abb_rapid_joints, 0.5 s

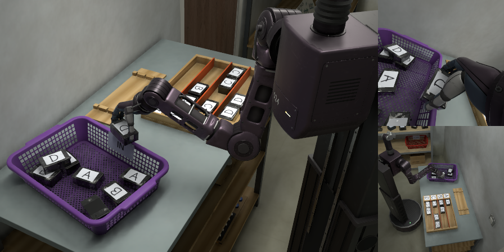R joints 9 -8 24 117 -26 -80 38, 452 -321 135, 26 3 -96, 40 -91 8, 79, tips 12 -10 103, 17 81 105, 4 82 105, -10 83 103, -23 78 91. Torso joints 810. Base. Camera 516 708 924, -20 -77 -61, -97 25 1
MoveAbsJ [9.4,-7.6,23.7,117.1,-26.3,-80.3,38.3], vmax, fine, tool0;
g_MoveTo 78.7;
Set_thumb [12.4,-9.6,103.5];
Set_index [17.5,81.2,105.3];
Set_middle [3.5,82.1,105.1];
Set_ring [-10.5,82.6,102.5];
Set_little [-23.4,77.9,90.7];
Set_torso [809.9];
Set_base [0.0,0.0,0.0];

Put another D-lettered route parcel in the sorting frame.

MoveAbsJ [-6.8,-5.7,37.0,130.5,-21.3,-80.5,44.7], vmax, fine, tool0;
g_MoveTo 63.9;
Set_thumb [12.7,5.6,106.5];
Set_index [17.4,72.8,106.4];
Set_middle [3.5,76.9,105.1];
Set_ring [-10.4,79.8,103.0];
Set_little [-23.4,77.9,90.9];
Set_base [-0.2,-0.2,0.0];
